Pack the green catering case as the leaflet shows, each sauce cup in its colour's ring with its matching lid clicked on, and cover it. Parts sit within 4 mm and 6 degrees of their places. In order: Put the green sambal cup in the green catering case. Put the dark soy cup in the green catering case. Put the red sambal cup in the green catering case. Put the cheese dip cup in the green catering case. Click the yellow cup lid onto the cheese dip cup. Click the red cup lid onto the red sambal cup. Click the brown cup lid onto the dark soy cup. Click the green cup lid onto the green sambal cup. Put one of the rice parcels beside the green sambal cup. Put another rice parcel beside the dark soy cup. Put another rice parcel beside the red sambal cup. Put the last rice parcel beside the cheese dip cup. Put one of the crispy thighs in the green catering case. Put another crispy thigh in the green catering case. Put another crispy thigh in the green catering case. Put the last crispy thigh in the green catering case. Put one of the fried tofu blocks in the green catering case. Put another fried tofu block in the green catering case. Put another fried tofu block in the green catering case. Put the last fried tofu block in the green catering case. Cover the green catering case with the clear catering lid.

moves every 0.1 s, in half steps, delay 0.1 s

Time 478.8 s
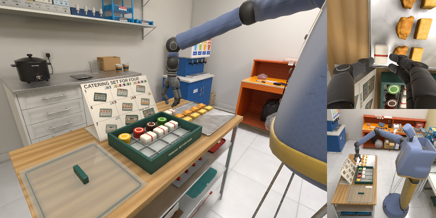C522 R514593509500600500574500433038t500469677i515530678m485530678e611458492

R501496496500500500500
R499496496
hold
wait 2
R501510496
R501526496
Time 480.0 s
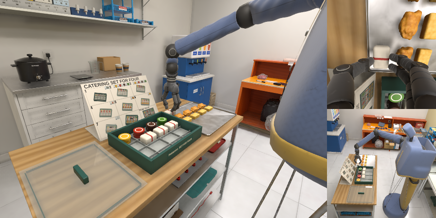C522 R514603509500600500574500432038t500469677i515530678m485530678e608463491

Rt500499500
hold
Rt500504500i500496500m500496500
Ri500495500m500495500
Rt500505500i500495500
Rt500505500i500494500m500495500
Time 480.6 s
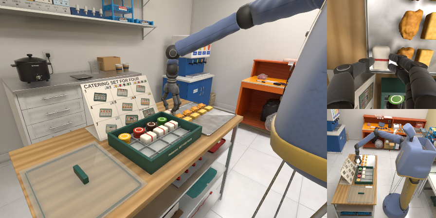C522 R514603509500600500574500432033t500471677i515527678m485528678e608463491

Rt500505500i500494500m500495500
Rt500505500i500494500m500495500
R499500497t500500499i500494500m500499500
Rt500503499i500497499m500497499
Rt500508498i500494498m500494498
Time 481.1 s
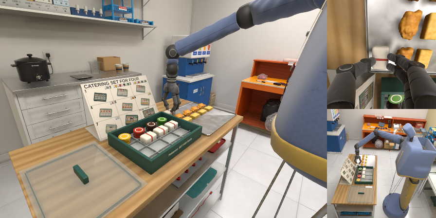C522 R514603509500600500574500432028t500473677i515524679m485524678e608463491

Rt500513496i500491496m500491497
Rt500514496i500489497m500490497
Rt500514495
hold
Ri500489496
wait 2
R501498496
R501496496
R499490497
R499482497
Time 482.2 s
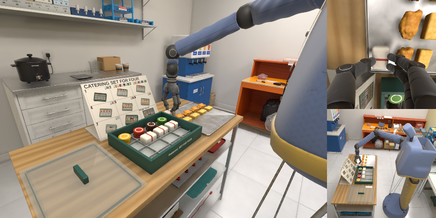C522 R514603509500600500574500432028t500474677i515524679m485525678e608463491

R501466496
R502450494500498500500
R497430489
R491418476
R477430447e489466501
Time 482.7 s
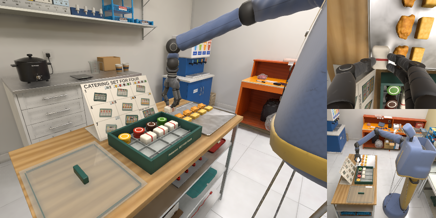C522 R514590508500600500574500433028t500474677i515524679m485525678e612455492

R464452420
R459474404
R457490397
R458498397
R458496397500498500500
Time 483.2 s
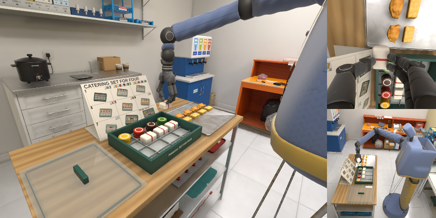C522 R503581484500600500574500433028t500474677i515524679m485525678e602453490

R458496397e444502491
R457496397
R457496397
R458498397
R458498399e433512481
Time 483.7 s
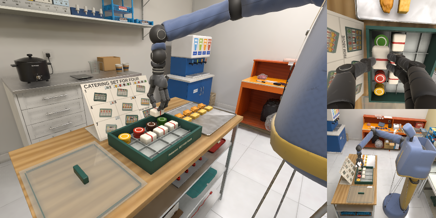C522 R492581457500600501575500433028t500474677i515524679m485525678e585455487

R460498400498498499500e429508478
R458496399e430508474
R458494397
R458496397e424508468
R458498399
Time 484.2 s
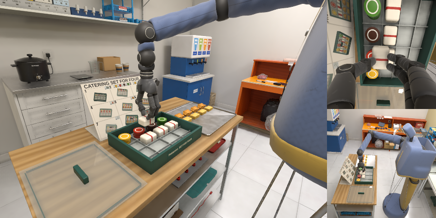C522 R481581432500600500575500434028t500474677i515524679m485525678e569456481

R460500406e421478459
R465502418
R478512443500498500500
R492524466
R495512488499500502500
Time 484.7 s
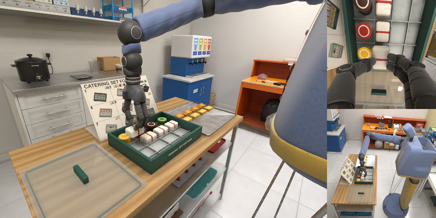C522 R471584408501600500576499435028t500474677i515524679m485525678e549456470

hold
hold
hold
hold
hold
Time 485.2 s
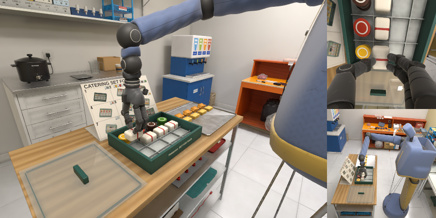C522 R471585407500600500576500435028t500474677i515524679m485525678e549457470

R501516496
R501538498
R501552498
R499552496
R499542496502502501500
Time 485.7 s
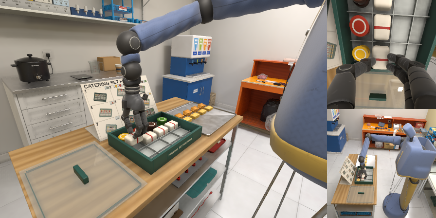C522 R471595407500600499576499435028t500474677i515524679m485525678e547464469

R501528498e497514497
Rt500509497i500493498m500493498e500504500
Rt500501499i500500499m500500499
Rt500496499i500505499m500504499
Rt500495500i500506500m500505500
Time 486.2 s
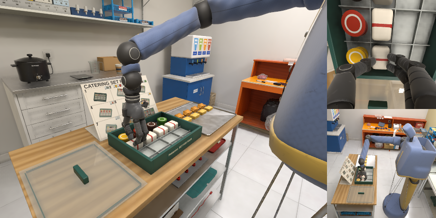C522 R471600407500600500575500434028t500474677i515524679m485525678e547466468

Rt500495500i500505500m500505500
hold
Rm500501500
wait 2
R501494496
R501488496
